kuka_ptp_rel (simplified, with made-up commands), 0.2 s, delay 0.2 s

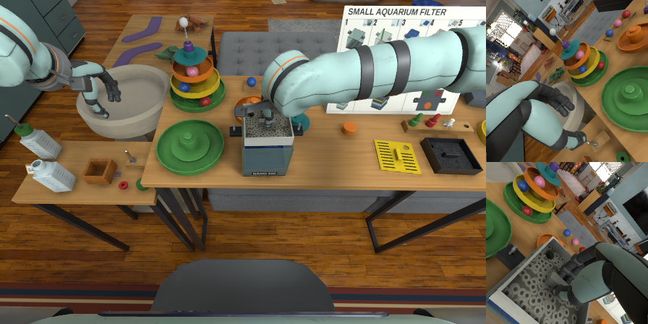R joints 90 47 -84 118 81 -94 124, 455 -55 159, 2 1 -100, 100 2 2, 7, tips 13 28 104, 19 48 105, 6 48 105. L joints 75 92 -65 131 92 -77 84, 429 273 229, 0 0 -100, -100 4 0, 34, tips 12 -16 104, 20 -63 106, 5 -63 106. Torso joints 349. Base. Head 0 54. Camera 83 1 542, 55 0 -83, 0 -100 0

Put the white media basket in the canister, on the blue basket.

R: PTP_REL {A1 -0.50, A2 -0.23, A3 -0.23, A4 -0.15, A5 -0.72, A6 0.17, A7 0.08}
R: GRIP(0.0)
L: GRIP(33.5)
